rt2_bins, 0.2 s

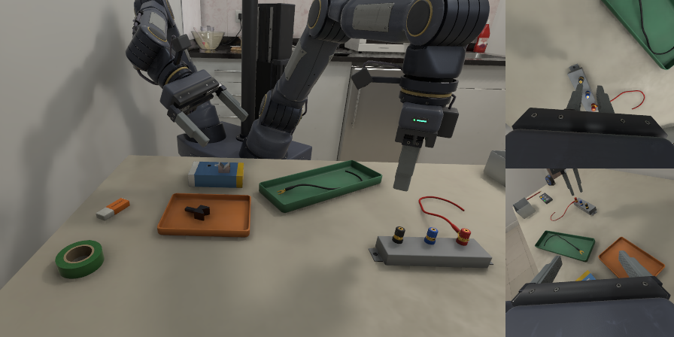R 426 303 148, -13 80 -58, 98 3 -18, 110. L 369 631 123, 0 0 -100, -98 -20 0, 26. Camera 852 707 340, -71 -55 -44, -62 79 2

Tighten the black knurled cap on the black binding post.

1 128 128 128 128 128 128 0 128 128 128 128 128 128 195
